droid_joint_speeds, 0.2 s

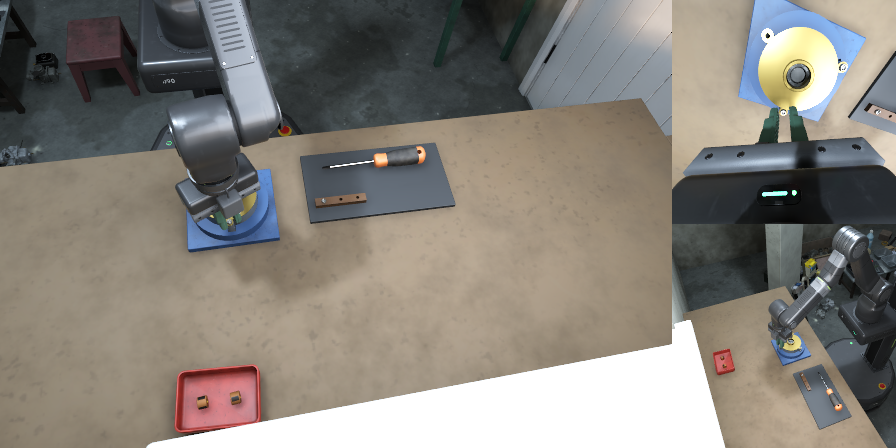R joints -12 45 80 0 55 167, 597 47 70, 0 0 -100, -41 91 0, 15. Torso joints 420. Base. Camera 986 120 750, -46 13 -88, 18 98 6

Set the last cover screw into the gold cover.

[-0.07, -0.07, -0.01, 0.00, 0.09, -0.80, 0.87, 0.000, 0.000, 0.000, 0.00]
